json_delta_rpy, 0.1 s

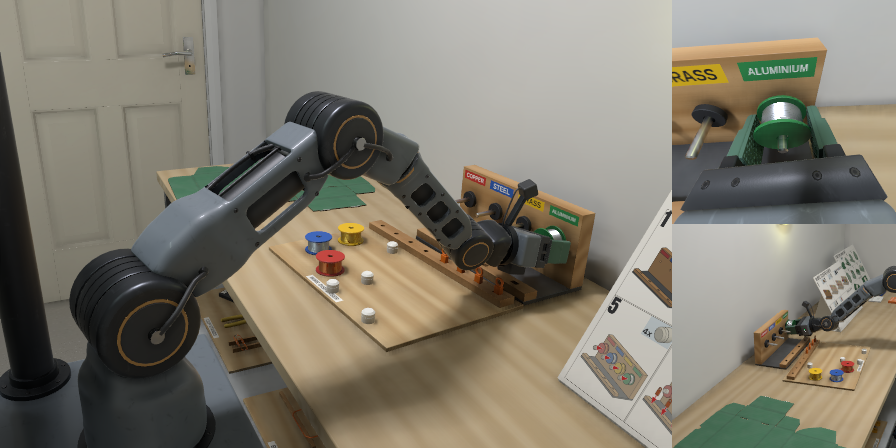R 768 104 881, 98 0 -22, 3 -99 13, 53. Base. Camera -4 -639 1314, 40 84 -37, 90 -43 2

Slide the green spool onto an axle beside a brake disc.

{"arm": {"grip": 0.46}}
